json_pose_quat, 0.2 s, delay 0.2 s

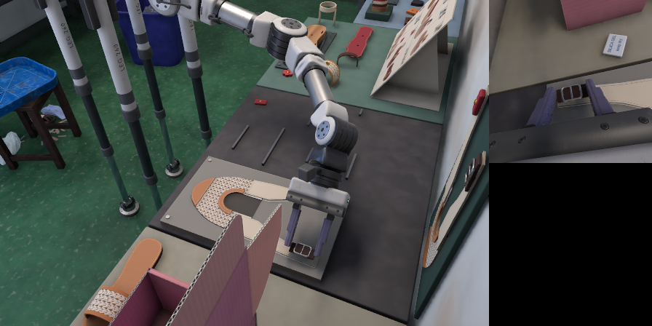R 895 -357 830, 16 -75 -64, -98 -21 0, 48. Base. Camera 1099 -760 1485, -46 55 -69, 80 60 -5
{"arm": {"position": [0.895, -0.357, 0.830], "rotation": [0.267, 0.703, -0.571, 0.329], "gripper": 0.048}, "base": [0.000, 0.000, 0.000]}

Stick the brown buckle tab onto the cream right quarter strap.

{"arm": {"position": [0.897, -0.356, 0.813], "rotation": [0.263, 0.704, -0.569, 0.335], "gripper": 0.040}}
